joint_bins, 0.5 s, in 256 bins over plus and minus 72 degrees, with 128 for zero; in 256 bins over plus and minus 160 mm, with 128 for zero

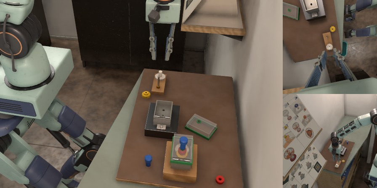R joints -5 12 18 114 -4 55 109, 414 149 124, 0 1 -100, -99 -10 0, 28. Torso joints 278. Camera 520 -656 669, -15 73 -66, 98 21 0

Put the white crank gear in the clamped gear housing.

126 133 126 133 125 118 135 53 128
